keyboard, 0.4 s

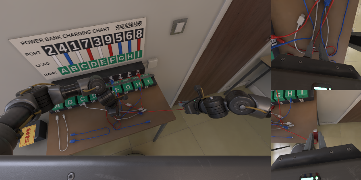R 271 622 324, -27 82 50, 88 0 47, 16. L -106 727 317, 21 98 2, 11 0 -99, 20. Base. Head 0 56. Camera 771, 0 83 56, 100 0 0

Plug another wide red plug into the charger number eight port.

R> x16 L> a2 f17 w5
